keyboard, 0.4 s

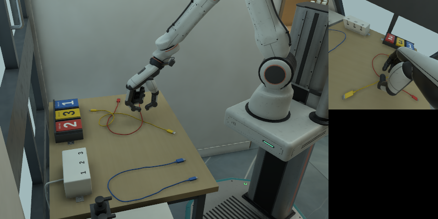R -59 709 1147, 13 96 -23, -97 8 -22, 3, tips 24 49 155, 26 85 157, 9 62 106, -14 57 94, -30 55 85. Base. Camera 773, 2 52 85, 100 -4 0

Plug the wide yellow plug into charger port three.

> d48 f4 s22 k3 q29 x1
